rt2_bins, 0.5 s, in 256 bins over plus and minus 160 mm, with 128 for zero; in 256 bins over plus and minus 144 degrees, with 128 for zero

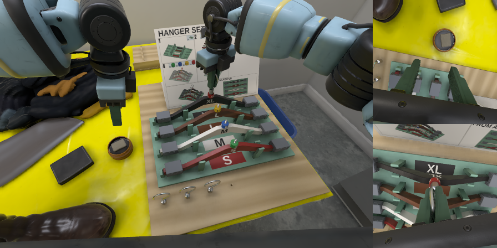R 641 -106 178, 0 -1 -100, 53 -85 0, 4. L 479 160 225, -4 22 -98, 98 20 0, 48. Base. Head -2 52. Camera 196 -3 535, 61 -2 -79, -4 -100 0

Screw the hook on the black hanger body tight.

0 128 128 128 128 128 94 255 128 128 128 128 128 128 143 128 128 128 128 128
